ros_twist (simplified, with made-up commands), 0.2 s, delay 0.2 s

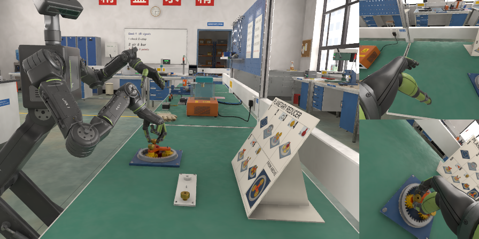R 434 -132 70, 0 1 -100, 100 -3 0, 19, tips 15 28 124, 25 63 125, 6 63 125, -9 40 58, -21 40 53. L 438 274 253, 12 -53 -84, -98 -22 -1, 96, tips 15 12 123, 21 -106 124, 4 -106 125, -13 -107 122, -28 -104 102. Base. Camera 399 -1332 399, 11 97 -20, 99 -11 2

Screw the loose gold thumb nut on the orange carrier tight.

right_twist: {linear: {x: -0.002, y: 0.001, z: -0.005}, angular: {x: -0.01, y: 0.00, z: 1.75}}
right_gripper: {position: 0.028}
right_thumb: {thumb_x: 0.000, thumb_y: 0.000, thumb_z: 0.000}
right_index: {index_x: 0.000, index_y: 0.000, index_z: 0.000}
right_middle: {middle_x: 0.000, middle_y: 0.000, middle_z: 0.000}
right_ring: {ring_x: 0.000, ring_y: 0.000, ring_z: 0.000}
right_little: {little_x: 0.000, little_y: 0.000, little_z: 0.000}
left_twist: {linear: {x: -0.001, y: -0.002, z: 0.001}, angular: {x: 0.00, y: 0.00, z: 0.00}}
left_gripper: {position: 0.096}
left_thumb: {thumb_x: 0.000, thumb_y: 0.000, thumb_z: 0.000}
left_index: {index_x: 0.000, index_y: 0.000, index_z: 0.000}
left_middle: {middle_x: 0.000, middle_y: 0.000, middle_z: 0.000}
left_ring: {ring_x: 0.000, ring_y: 0.000, ring_z: 0.000}
left_little: {little_x: 0.000, little_y: 0.000, little_z: 0.000}
cmd_vel: {linear: {x: 0.000, y: 0.000}, angular: {z: 0.00}}
